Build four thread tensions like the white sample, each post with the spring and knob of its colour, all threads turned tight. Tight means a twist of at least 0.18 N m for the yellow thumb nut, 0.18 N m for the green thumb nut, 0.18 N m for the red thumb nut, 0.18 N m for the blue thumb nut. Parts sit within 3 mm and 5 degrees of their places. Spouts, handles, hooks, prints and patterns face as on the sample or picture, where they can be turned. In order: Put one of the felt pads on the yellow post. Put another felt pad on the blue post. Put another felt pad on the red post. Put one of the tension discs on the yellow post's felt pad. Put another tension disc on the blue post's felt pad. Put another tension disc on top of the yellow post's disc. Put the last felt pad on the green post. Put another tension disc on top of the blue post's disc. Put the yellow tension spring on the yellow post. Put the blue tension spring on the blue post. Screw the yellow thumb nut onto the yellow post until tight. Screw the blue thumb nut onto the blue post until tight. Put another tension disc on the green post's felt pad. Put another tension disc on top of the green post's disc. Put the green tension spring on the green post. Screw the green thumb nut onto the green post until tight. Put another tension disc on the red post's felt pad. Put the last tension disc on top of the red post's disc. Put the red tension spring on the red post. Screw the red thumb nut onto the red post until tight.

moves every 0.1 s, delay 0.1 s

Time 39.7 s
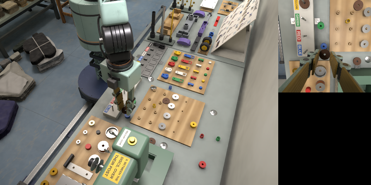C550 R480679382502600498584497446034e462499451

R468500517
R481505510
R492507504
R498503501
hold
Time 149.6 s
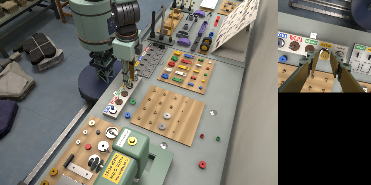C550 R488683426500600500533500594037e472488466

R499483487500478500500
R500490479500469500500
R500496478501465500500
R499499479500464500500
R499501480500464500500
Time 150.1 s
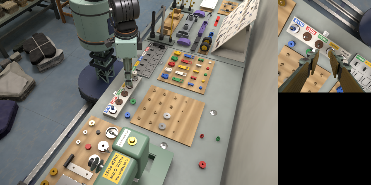C550 R488677417500600501484499599037e469487466

R499502481499464500500
R499503481499464500500
R499503483499464500500
R500503483499464500500
R500503483499464500500
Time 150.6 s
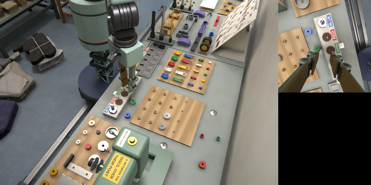C550 R487678408500600501430499571037e469490462

R499504483499464500500
R499505483499464500500
R499505483499465500500
R499505483499465500500
R499505483499464500500
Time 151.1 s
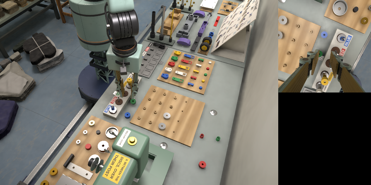C550 R487680398500600501400500504037e468496456

R499506483500464500500
R500507482500465500500
R500509482499465500500
R500512482499464499500
R499515483499466499500
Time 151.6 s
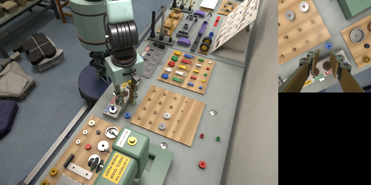C550 R487684389500600501416500446037e468501452

R499516488499473500500
R500514494499481500500
R500508497499490500500
hold
hold
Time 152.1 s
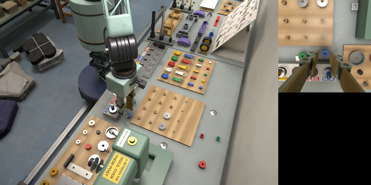C550 R487691384500600501448501415037e469508446

R500500501499501500500
hold
hold
R501508499500494500500
R501515499500489500500
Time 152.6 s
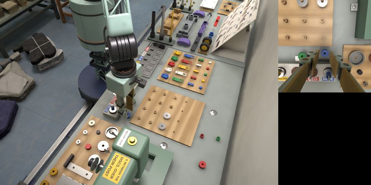C550 R487691384500600500447500415037e469508446

R501516500500492500500
R501510500
R500506500
R500506500
hold
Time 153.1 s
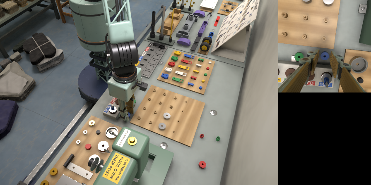C550 R487697384500600500457500410037e470512443

hold
hold
R500500500500499500484
hold
hold
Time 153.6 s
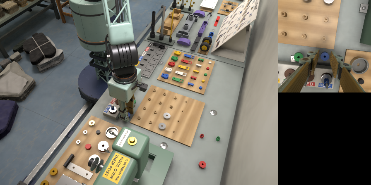C550 R487698384500600500457500410037e470513443

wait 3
R500500500500500500494
hold
hold
R500489500
R500479500500499500500
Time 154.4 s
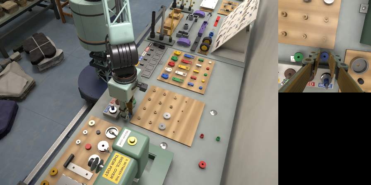C550 R487698384500600500457500410026e470513443

R499474501500490500500
R498477500500479500500
R496481501501471500500
R495484501501467500500
R493488502500465500500
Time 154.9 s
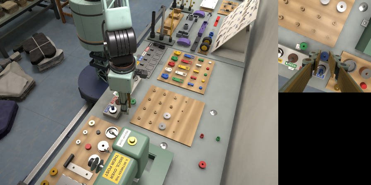C550 R486685384500600500490500400026e468504449

R491490502500465500500
R490491502500465500500
R490492502500465501500
R490493503500465501500
R490494503500465501500
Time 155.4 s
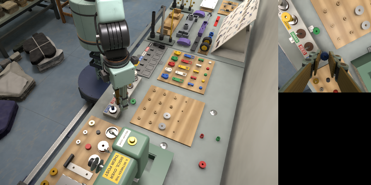C550 R481680385500600499560499420026e463499452

R488495503501465501500
R487495503501465500500
R486496503501465500500
R486498504500466500500
R488503503500472501500
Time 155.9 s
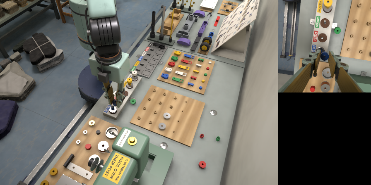C550 R474678387500600500595500468026e459497453

R490507503500480501500
R494507501500489501500
hold
R500500500500500500500
hold
hold
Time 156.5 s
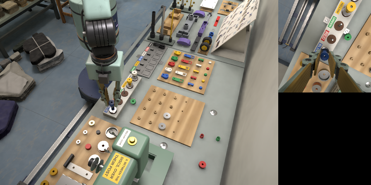C550 R471680388500600500600500493026e457497452

R500501500
R500502500
R500503500
R500504500
R500506500
R500508500
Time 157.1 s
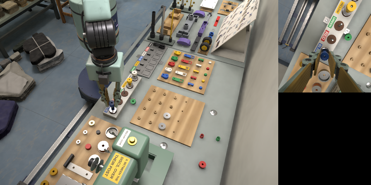C550 R471681388500600500600500492026e457498451

hold
hold
hold
R500500500500516500500
R500500500500533499500
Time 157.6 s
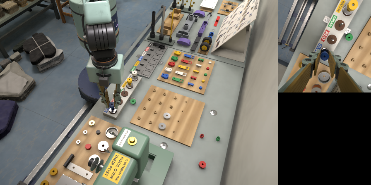C550 R471683388500600500600500492026e458499450

R500500500500540500500
R500500500500540500500
R500500500500539499500
R500500500500540499500
R500500500500540500500
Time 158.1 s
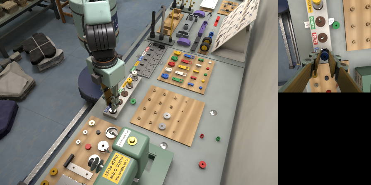C550 R471683388500600500572500430026e457499450

R500500500500540500500
R500500501500539500500
R500500501500539500500
R500500501500540500500
R500500501500540499500
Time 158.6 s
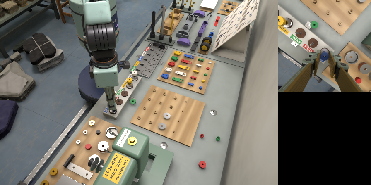C550 R471683388500600499505499400026e458499450

R500500501500540499500
R500500501501540500500
R500500501501540500500
R500500501501540500500
R500500501500540499500
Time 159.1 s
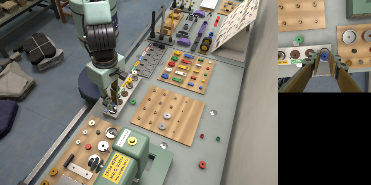C550 R471683387500600500434500425026e458499450

R500500501501540500500
R500500501501540500500
R500500501501540500500
R500500502500540499500
R500500502500540499500
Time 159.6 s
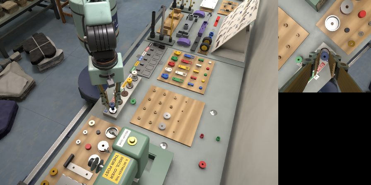C550 R471683387500600500400500498026e457499450

R500500501501539500500
R500500501501540500500
R501500501500540499500
R501500501500540499500
R501500501501539499500
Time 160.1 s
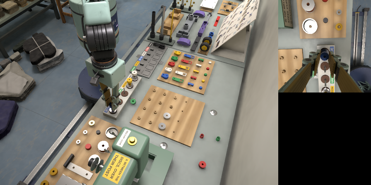C550 R471683387500600499426500568026e457499450

R501500501500540499500
R501500501500540500500
R501500501500540500500
R501500501501540499500
R501500501501540499500
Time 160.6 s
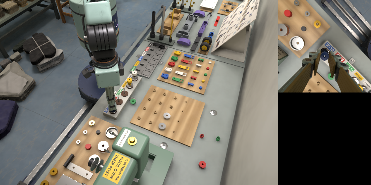C550 R471683387499600499485501599026e458499450

R501500501500540499500
R501500501500540500500
R501500501500540500500
R501500501500540500500
R501500501500540499500
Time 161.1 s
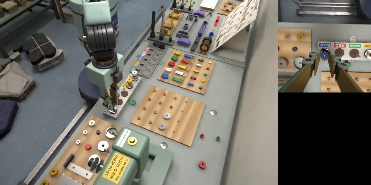C550 R471684388499600500564501577026e458499450

R501500501500533499500
R501500500500518499500
hold
hold
R501500500501483500510
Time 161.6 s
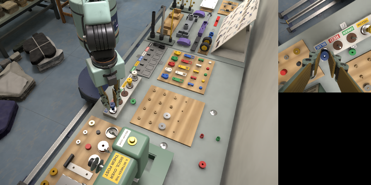C550 R471684388500600499588500547026e457499450

R500500500501466500507
R500500500500460500500
R500500500500459500500
R501500500500460500500
R500500500500460500500
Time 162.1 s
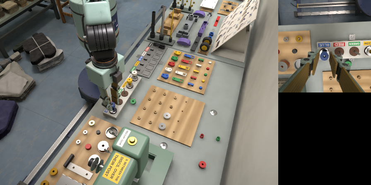C550 R471683388500600500550500586033e458500450

R499500500500460499500
R500500500500460499500
R500500500500460500500
R500500500500460500500
R500500500500460500500
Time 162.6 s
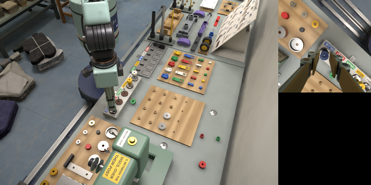C550 R471683388500600500469500595033e457500450

R500500500500460500500
R501500500500461500500
R500500500500461500500
R500500500500460500500
R500500500499460500500
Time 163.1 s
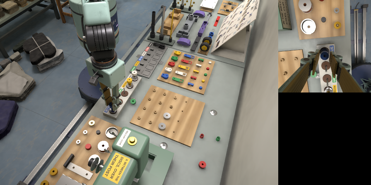C550 R471684388500600500412500548033e457500450

R500500500499460500500
R500499500500460500500
R500499500500461501500
R500500500500461501500
R500500500500460500500
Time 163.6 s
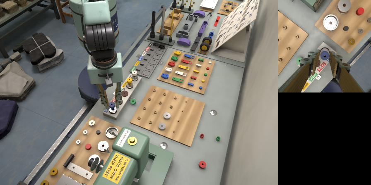C550 R471683388500600500402500482033e457499450

R499500500500460500500
R500500500500460500500
R501500500500460500500
R500500500500461500500
R500500500500461500500
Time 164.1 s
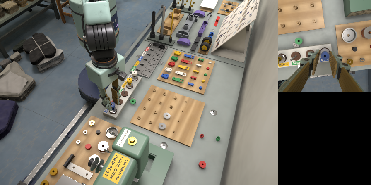C550 R471683388500600500441500419033e457499450

R500500500500460500500
R500500500500460500500
R500500500500460500500
R500500500500460500500
R500500500500460500500
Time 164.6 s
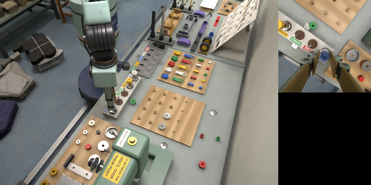C550 R471683388500600500520500402033e457499450

R500500500500460500500
R500500499500460500500
R500500500499461500500
R500500500499461500500
R500500500500460500500
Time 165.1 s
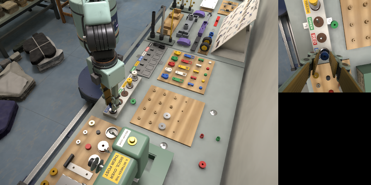C550 R471683388500600500582500443033e457499450

R500500500500460500500
R500500500500467500500
R500500500500482500500
hold
hold
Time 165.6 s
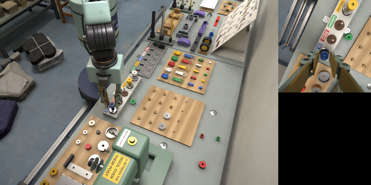C550 R471683388500600500600500494033e457499450

R500499500500518500487
R500500500500534500500
R500500500500540500500
R500500500500540500500
R500500500500540500500
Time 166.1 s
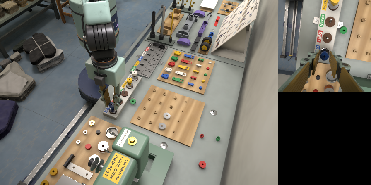C550 R471683388500600500589500455033e457499450

R500500500500540500500
R500500500500540500500
R500500500500540500500
R500500500500540500500
R500500500500539500500
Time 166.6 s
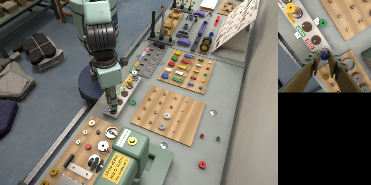C550 R471683388500600500526500403025e458499450

R500500501500540499500
R499500501500540499500
R499500501501540500500
R500500501501539501500
R500500501501539500500
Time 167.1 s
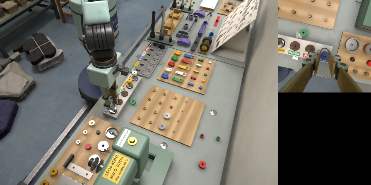C550 R471683387501600499459500409025e457499450

R500500501500540499500
R500500501500540500500
R500500501501540500500
R500500501501540500500
R500500501500540499500
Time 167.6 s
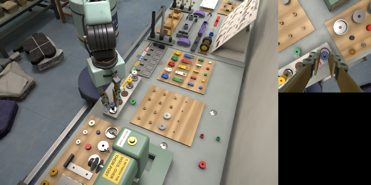C550 R471683387500600500408500461025e457499450

R500500501500540500500
R500500501501540500500
R500500501501540500500
R500500501500540499500
R500500501500540500500
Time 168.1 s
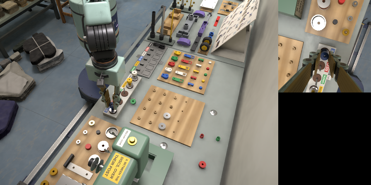C550 R471683387500600500407500536025e458500450

R500500501500540500500
R500500501500539500500
R500500501500539499500
R500501501501540499500
R500501501501540500500
